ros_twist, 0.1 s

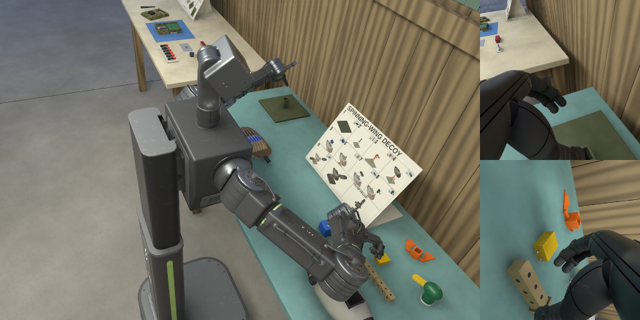R 496 -353 855, -1 -58 -82, 100 -1 0, 51, tips 13 8 105, 20 71 106, 5 71 105, -8 34 56, -18 33 50. L 658 565 966, 58 -1 -82, -1 -100 0, 50, tips 12 -7 104, 20 -70 105, 6 -70 105, -8 -34 55, -18 -33 50. Base. Camera -249 -780 1888, 35 65 -67, 91 -40 8

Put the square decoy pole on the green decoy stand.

right_twist: {linear: {x: 0.001, y: -0.048, z: -0.057}, angular: {x: -0.01, y: -0.08, z: 0.09}}
right_gripper: {position: 0.045}
right_thumb: {thumb_x: 0.000, thumb_y: 0.053, thumb_z: 0.000}
right_index: {index_x: 0.000, index_y: -0.042, index_z: 0.000}
right_middle: {middle_x: 0.000, middle_y: -0.053, middle_z: -0.001}
right_ring: {ring_x: 0.000, ring_y: 0.000, ring_z: 0.000}
right_little: {little_x: 0.000, little_y: 0.000, little_z: 0.000}
left_twist: {linear: {x: 0.000, y: 0.000, z: 0.000}, angular: {x: 0.00, y: 0.00, z: 0.00}}
left_gripper: {position: 0.050}
left_thumb: {thumb_x: 0.000, thumb_y: 0.000, thumb_z: 0.000}
left_index: {index_x: 0.000, index_y: 0.000, index_z: 0.000}
left_middle: {middle_x: 0.000, middle_y: 0.000, middle_z: 0.000}
left_ring: {ring_x: 0.000, ring_y: 0.000, ring_z: 0.000}
left_little: {little_x: 0.000, little_y: 0.000, little_z: 0.000}
cmd_vel: {linear: {x: 0.000, y: 0.000}, angular: {z: 0.00}}
